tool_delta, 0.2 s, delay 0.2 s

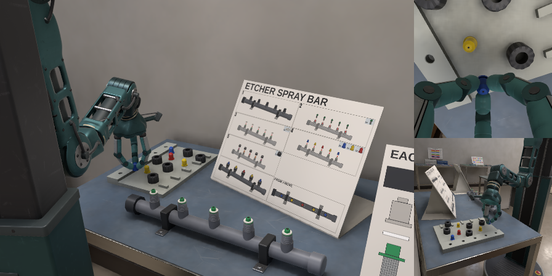R -238 494 1085, 0 100 0, 9 0 -100, 10, tips 0 -13 152, 12 7 152, -11 7 152. Base. Camera 556, -2 37 93, 100 6 0

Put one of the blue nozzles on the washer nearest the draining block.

R527599458499499491490t500508496i489493494m510494495 B500500500
